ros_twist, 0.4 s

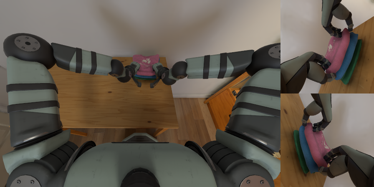R 553 -102 90, 40 -6 -91, 87 35 36, 25, tips 13 21 104, 17 58 106, 3 58 105, -11 58 103. L 563 28 89, 40 2 -91, -83 44 -35, 24, tips 12 -21 105, 18 -58 105, 4 -58 105, -11 -58 102. Base. Head 0 60. Camera 121 0 562, 50 0 -87, 0 -100 0

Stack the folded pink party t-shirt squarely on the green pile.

right_twist: {linear: {x: -0.015, y: -0.001, z: 0.002}, angular: {x: 0.00, y: 0.00, z: 0.00}}
right_gripper: {position: 0.025}
right_thumb: {thumb_x: 0.000, thumb_y: 0.000, thumb_z: 0.000}
right_index: {index_x: 0.000, index_y: 0.000, index_z: 0.000}
right_middle: {middle_x: 0.000, middle_y: 0.000, middle_z: 0.000}
right_ring: {ring_x: 0.000, ring_y: 0.000, ring_z: 0.000}
left_twist: {linear: {x: -0.015, y: 0.001, z: 0.004}, angular: {x: 0.00, y: 0.00, z: 0.00}}
left_gripper: {position: 0.024}
left_thumb: {thumb_x: 0.000, thumb_y: 0.000, thumb_z: 0.000}
left_index: {index_x: 0.000, index_y: 0.000, index_z: 0.000}
left_middle: {middle_x: 0.000, middle_y: 0.000, middle_z: 0.000}
left_ring: {ring_x: 0.000, ring_y: 0.000, ring_z: 0.000}
cmd_vel: {linear: {x: 0.000, y: 0.000}, angular: {z: 0.000}}
head: {pan: 0.00, tilt: 0.00}
